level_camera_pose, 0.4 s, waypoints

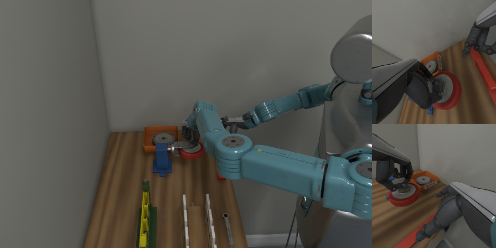R 135 775 1075, -49 80 -34, -53 4 85, 72, tips 15 -12 123, 15 106 123, 6 43 74. L 18 756 1042, -2 100 -1, 49 0 -87, 2, tips 18 -34 106, 18 -58 107, 7 -45 63. Base. Camera 1745, 0 54 84, 100 0 0
R534694519451580466447504585072t500500500i500500500m500500500 L505689510498600499549500413002t500500500i500500500m500500500 B500500500

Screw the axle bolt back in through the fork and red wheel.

L505690511498600499549500413000t501496498i501505497
